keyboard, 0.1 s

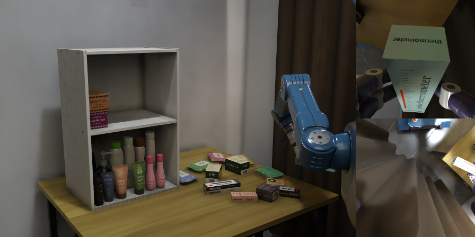R 813 153 1448, 0 100 0, -98 0 19, 126, tips 0 -75 146, 12 74 147, -12 74 147. L 563 521 1550, 47 79 -39, 64 0 77, 34, tips 0 25 145, 12 -26 147, -12 -26 147. Camera 649, 0 21 98, 100 0 0

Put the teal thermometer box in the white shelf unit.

L> a4 r1 s1 e1 x14
